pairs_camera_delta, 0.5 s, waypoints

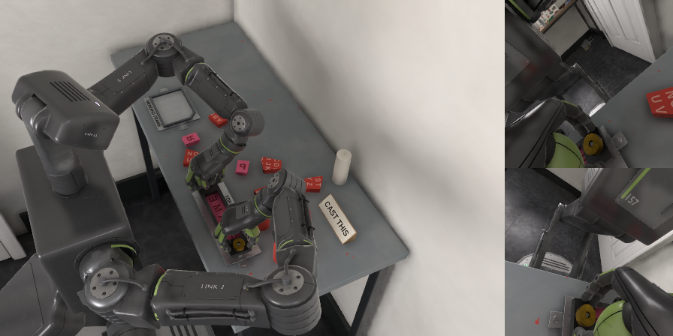R -32 181 1234, 0 64 77, -100 2 -1, 36, tips 15 21 124, 24 72 125, 6 73 125, -10 40 64, -22 39 59. L -116 35 1358, 0 65 76, 94 -25 21, 44, tips 16 -18 124, 23 -76 126, 6 -76 126, -10 -40 64, -22 -40 59. Base. Camera 1116, 0 -65 -76

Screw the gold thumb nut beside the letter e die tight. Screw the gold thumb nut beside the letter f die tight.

R: position x=+1 y=-3 z=+3 rotation rx=-0.4 ry=-34.5 rz=-40.7 grip=-16 thumb thumb_x=+1 thumb_y=+16 thumb_z=-3 index index_x=-1 index_y=-8 index_z=-1 middle middle_x=+0 middle_y=-9 middle_z=-2 ring ring_x=-1 ring_y=+1 ring_z=+0 little little_x=+0 little_y=+0 little_z=+0 | L: position x=+0 y=-1 z=+1 grip=+1 thumb thumb_x=+0 thumb_y=+0 thumb_z=+1 index index_x=+0 index_y=+0 index_z=+0 middle middle_x=+0 middle_y=+0 middle_z=+0 ring ring_x=+0 ring_y=+0 ring_z=+2 little little_x=+0 little_y=+0 little_z=+0 | base forward=+0 left=+0 turn_left=+0.0
